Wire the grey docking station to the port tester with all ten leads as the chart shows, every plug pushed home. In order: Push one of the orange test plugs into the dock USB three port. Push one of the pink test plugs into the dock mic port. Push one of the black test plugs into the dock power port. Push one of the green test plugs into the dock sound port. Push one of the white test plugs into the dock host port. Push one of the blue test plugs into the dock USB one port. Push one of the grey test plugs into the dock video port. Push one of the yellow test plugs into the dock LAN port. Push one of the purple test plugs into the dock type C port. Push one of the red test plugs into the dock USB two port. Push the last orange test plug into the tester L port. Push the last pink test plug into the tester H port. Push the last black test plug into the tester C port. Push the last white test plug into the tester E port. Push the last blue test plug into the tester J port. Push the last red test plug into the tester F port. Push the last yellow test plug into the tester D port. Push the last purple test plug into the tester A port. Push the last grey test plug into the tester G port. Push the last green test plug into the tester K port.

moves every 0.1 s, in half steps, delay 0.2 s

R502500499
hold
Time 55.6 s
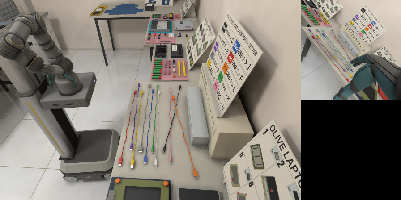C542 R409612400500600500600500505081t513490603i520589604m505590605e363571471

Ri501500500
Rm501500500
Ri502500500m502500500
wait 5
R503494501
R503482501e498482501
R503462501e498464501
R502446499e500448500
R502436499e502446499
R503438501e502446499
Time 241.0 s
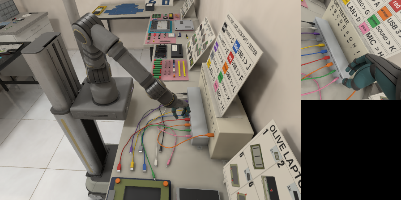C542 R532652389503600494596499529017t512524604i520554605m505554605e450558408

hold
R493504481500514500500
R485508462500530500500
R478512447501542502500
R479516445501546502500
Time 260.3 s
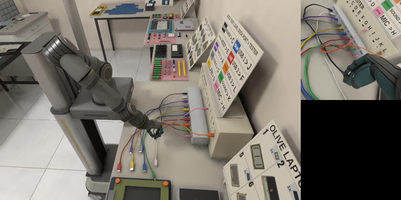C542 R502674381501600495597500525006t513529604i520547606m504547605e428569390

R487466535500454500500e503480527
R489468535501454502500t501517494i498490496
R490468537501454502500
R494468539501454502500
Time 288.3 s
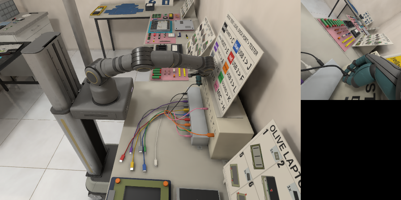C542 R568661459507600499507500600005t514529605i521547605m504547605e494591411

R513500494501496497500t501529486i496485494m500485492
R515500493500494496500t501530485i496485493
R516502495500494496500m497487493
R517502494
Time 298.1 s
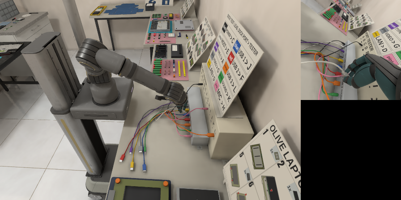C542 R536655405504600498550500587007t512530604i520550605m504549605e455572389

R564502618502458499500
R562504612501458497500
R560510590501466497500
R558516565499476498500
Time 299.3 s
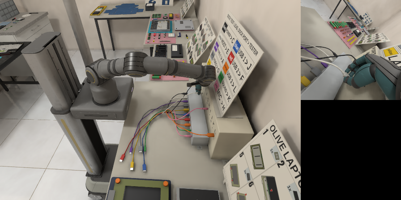C542 R563660439505600500508500600007t512530604i520550605m504549605e488590400

R503498498502486499500
R508498495503476498500
R513498494503478498500
R516500495
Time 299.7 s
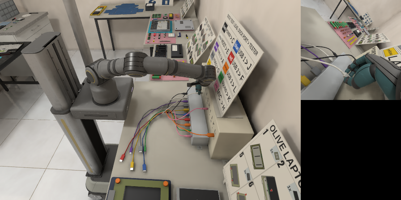C542 R563660439505600500506500600007t511529604i520549605m505549604e488590400

R515500498502496499500
R511500498
R508498495500502500500
R506498491500504500500
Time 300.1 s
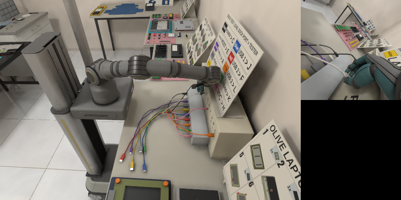C542 R566660438506600502496498600007t511529604i520549605m505549604e492595402

R507500496500508500500
R507500500499510498500t502518493m500489495
R509500504501512497500
R509502504501510497500
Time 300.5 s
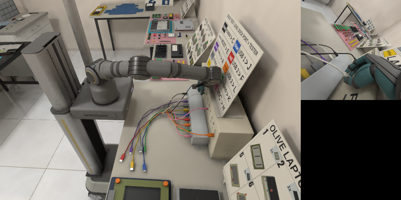C542 R566660438505600502497498600007t511530603i520549605m505550605e492595402

R510500501501508497500
hold
R508500497
hold
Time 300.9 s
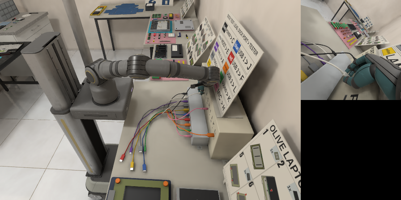C542 R566660438506600502503498600007t513529604i520549605m506550604e491594402

hold
R509502499499500498500t500521492i498490496
R509502499500500496500t500522491i498489496m498488494
R512502500
R512504500501500497500
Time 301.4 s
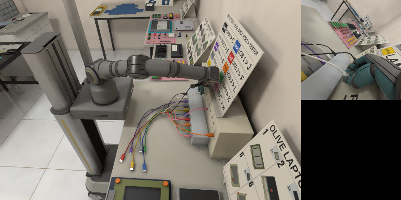C542 R566660438507600502503498600007t513529604i520549605m506550604e491594401

R513504501
R511502502499500498500
hold
R512496500499500498500i497487495
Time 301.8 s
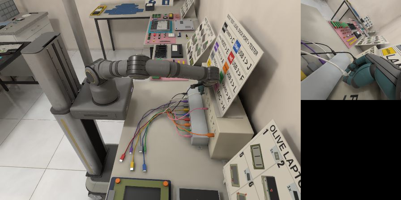C542 R567660439508600502502498600007t514530604i520550605m504549604e491594402

R511496498
R511496495
R510500494501500497500t496521491
R511502491
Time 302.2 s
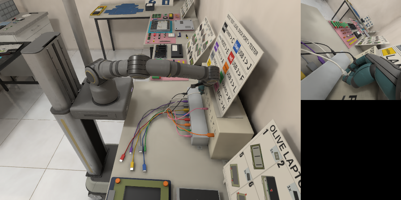C542 R567660439508600502502498600006t515530604i519550605m504548604e491594402

hold
R511504495499500498500
Rt495521491i498486494
hold
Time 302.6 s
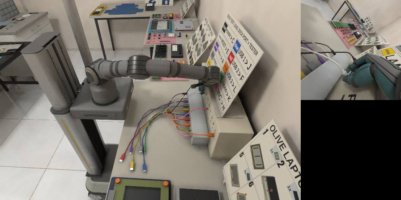C542 R567660439509600502501498600006t515530604i519550606m504548604e491594402

hold
R511502491503500498500t494523489m500488494
R511502488510500496500t494524489i499485494
R512502490512500497500t494524488i498484493
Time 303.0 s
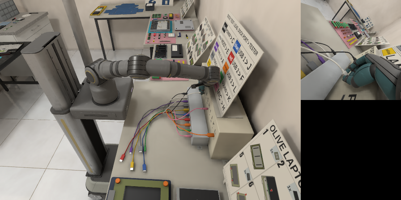C542 R567660439509600502501498600006t515530604i519550605m504548604e491595402

R510504494513502499500m500487493
R511504498504502500500
R512504500493502500500
R514502503481502500500m501486492
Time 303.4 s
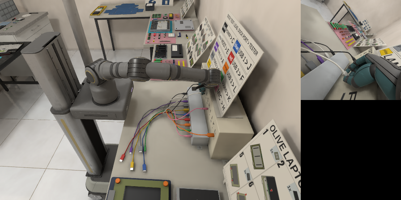C542 R568660438509599508500492600006t513531604i518550605m504549604e491597400

R515500505474502500500
R515498502478502500500t503526487i500486494m503488494
R519498497486502500500
R516500492500502500500
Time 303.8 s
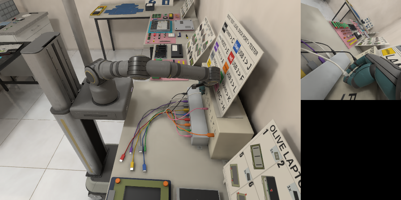C542 R567660439509600501500499600006t512529604i517549605m500547603e492595403

R512502490511502498500
R511502491514502496500
R510504494
R511504495503502498500t498525488m498487494
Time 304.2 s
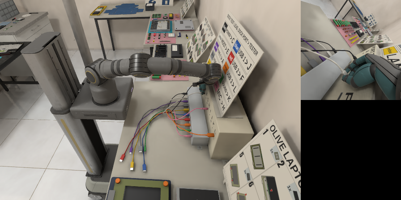C542 R568660439508600498500502600006t517530604i520549605m506548604e493594404

hold
hold
Rt500526488m502488495
hold
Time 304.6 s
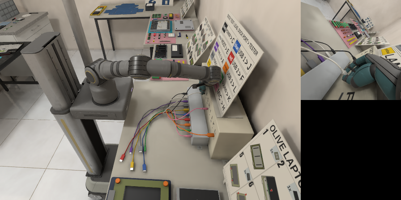C542 R568660439509600502500498600006t516530604i520550605m502548604e492595403

R511502495500504500500
R502502499500508504500
R493502500502512506500t498520492i498489496m498490495
R491502501502510506500t499507498i499496499m499496499
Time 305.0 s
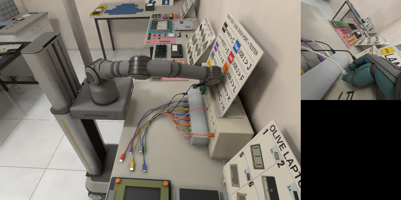C542 R569660438509600502500498600006t518531604i521550605m507549605e492595403

Rt501500500i500501500m500501500
Rt502500499i500502500
R497500499498502501500t502499499i500503500m500502500
Ri500503500m500502500
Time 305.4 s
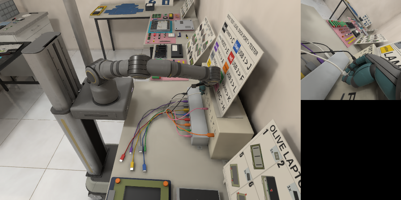C542 R568660439506600502506498600010t517528604i521551605m507550605e491594402

Rt501497500i500504500m500504500
Ri500502500
R497496499t500497500i500502500m500503500
R488476500500502500500t497497500i500502500m499503500
